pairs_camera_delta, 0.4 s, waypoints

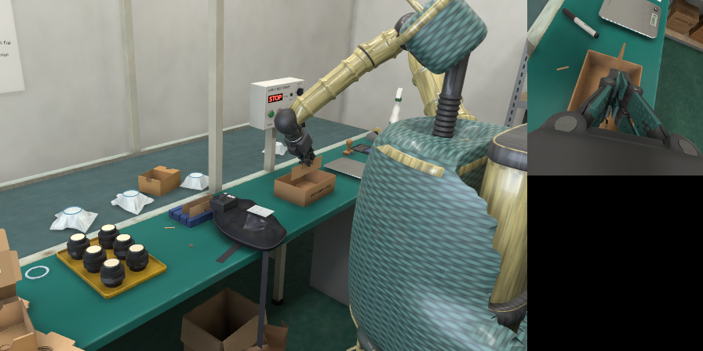R 168 -63 1649, 39 51 77, 77 27 -57, 2. Base. Camera 1462, 4 -92 -38

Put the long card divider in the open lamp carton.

position x=+9 y=+3 z=+5 rotation rx=+0.0 ry=+0.1 rz=-0.1 grip=-1 | base forward=+0 left=+0 turn_left=+0.0
